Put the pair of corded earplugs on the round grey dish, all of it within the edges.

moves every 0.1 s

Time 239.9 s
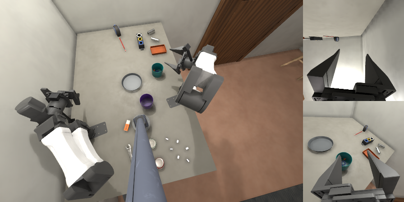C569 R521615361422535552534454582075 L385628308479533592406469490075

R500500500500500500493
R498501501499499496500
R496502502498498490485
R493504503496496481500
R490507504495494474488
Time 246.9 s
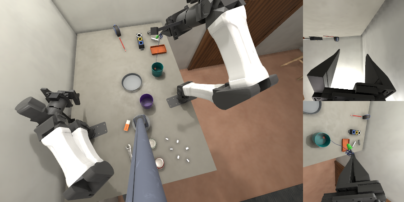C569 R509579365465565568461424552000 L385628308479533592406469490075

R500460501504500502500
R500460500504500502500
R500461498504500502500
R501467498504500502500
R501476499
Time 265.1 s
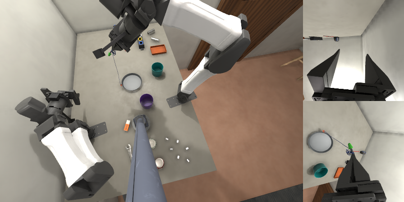C569 R457579339444569546440428535000 L385628308479533592406468490075

R510510506
R508516504
R504521502
R501523501
R500520501
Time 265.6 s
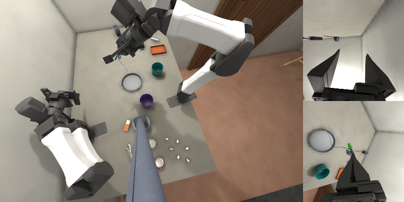C569 R459587341444569546440428535000 L385628308479533592406468490075

R501514501
R501508500
R500503500
hold
hold
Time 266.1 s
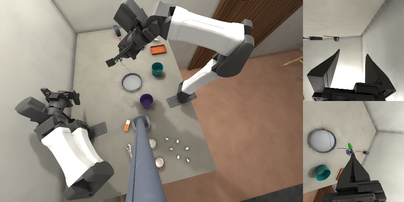C569 R460591341444569546440428535000 L385628308479533592406468490075

hold
hold
hold
hold
hold
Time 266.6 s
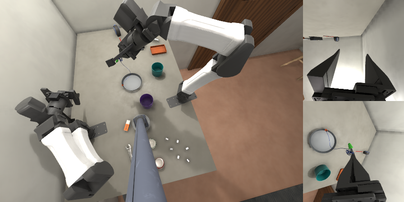C569 R460591341444569546440428535000 L385628308479533592406468490075

hold
hold
hold
hold
hold
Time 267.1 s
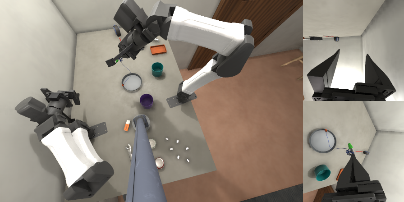C569 R460591341444569546440428535000 L385628308479533592406468490075

hold
hold
hold
hold
hold
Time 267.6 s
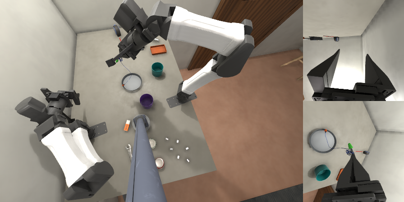C569 R460591341444569546440428535000 L385628308479533592406468490075

hold
hold
hold
hold
hold
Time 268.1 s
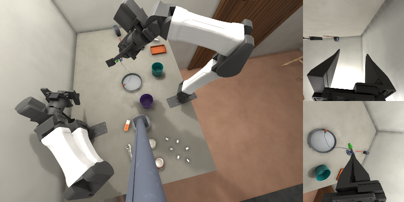C569 R460591341444569546440428535000 L385628308479533592406468490075

hold
hold
hold
hold
hold
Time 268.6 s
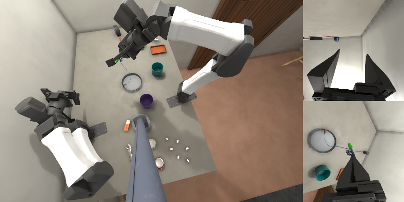C569 R460591341444569546440428535000 L385628308479533592406468490075

hold
hold
hold
hold
hold
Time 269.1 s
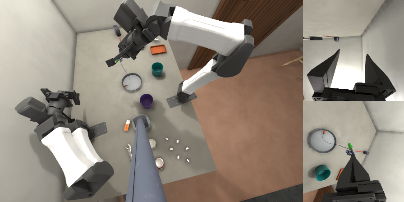C569 R460591341444569546440428535000 L385628308479533592406468490075

hold
hold
hold
hold
hold
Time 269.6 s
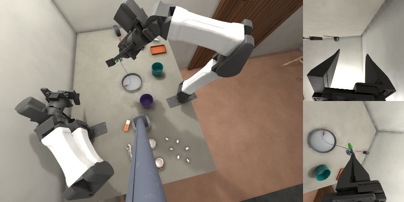C569 R460591341444569546440428535000 L385628308479533592406468490075

hold
hold
R502503501
R506508502
R510513503
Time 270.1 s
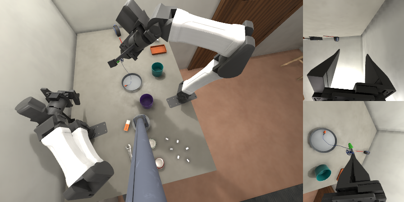C569 R461593342444569546440428535000 L385628308479533592406468490075

R512515504
R514517505
R514519506
R513520505
R512521505
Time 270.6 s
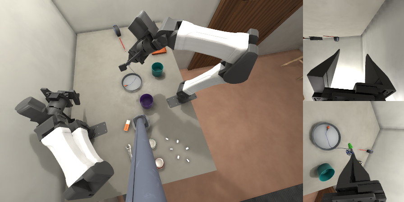C569 R468602344444569546441428535000 L385628308479533592406468490075

R510522503
R506523501
R502523499
R498523498
R495523497
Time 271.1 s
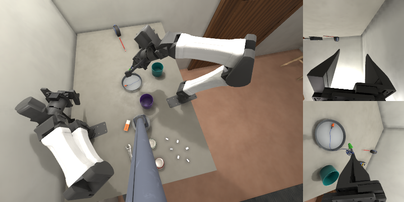C569 R470613344444569546440428535000 L385628308479533592406468490075

R492522497
R491523496
R491522495
R492518496
R494514498
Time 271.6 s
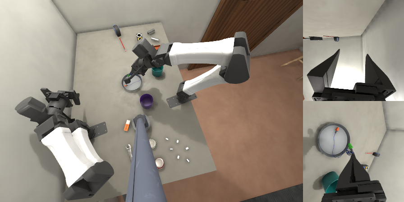C569 R466623342444569546440428535000 L385628308479533592406468490075

R496508499
hold
hold
hold
hold
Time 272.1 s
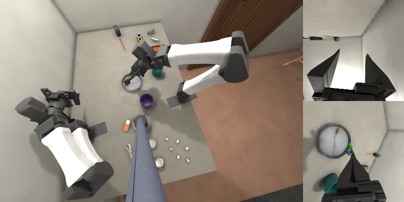C569 R465624342443569546440428535000 L385628308479533592406468490075

R496504500
R492509500
R488514499
R485518499
R486520498
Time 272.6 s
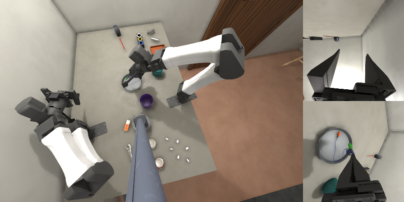C569 R461630341444569546440428535000 L385628308479533592406468490075

R488522498
R490524499
R491524500
R493521501
R495516501
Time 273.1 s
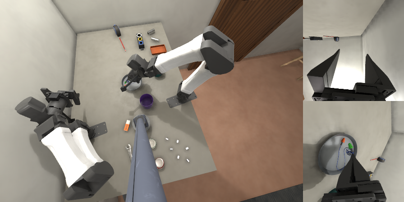C569 R457640341444569546440428535000 L385628308479533592406468490075

R497509500
hold
hold
hold
hold
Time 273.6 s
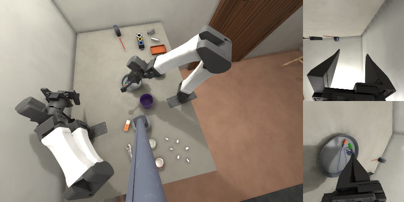C569 R456642340443569546440428535000 L385628308479533592406468490075

hold
hold
hold
hold
hold
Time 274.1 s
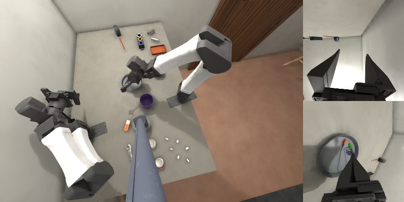C569 R457642340444569546440428535000 L385628308479533592406468490075

hold
hold
hold
hold
hold
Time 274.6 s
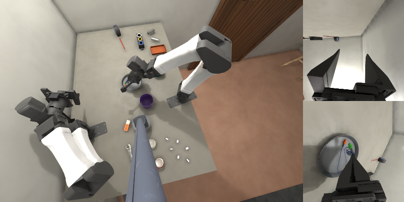C569 R457642340444569546440428535000 L385628308479533592406468490075

hold
hold
hold
hold
hold
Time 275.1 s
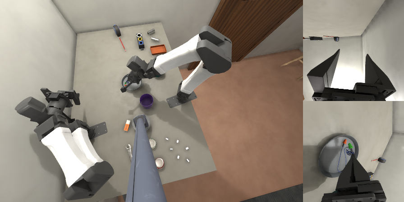C569 R457642340444569546440428535000 L385628308479533592406468490075

hold
hold
hold
hold
hold
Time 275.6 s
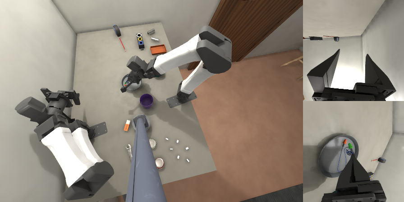C569 R457642340444569546440428535000 L385628308479533592406468490075

hold
hold
R497509505
R494517509
R494519509
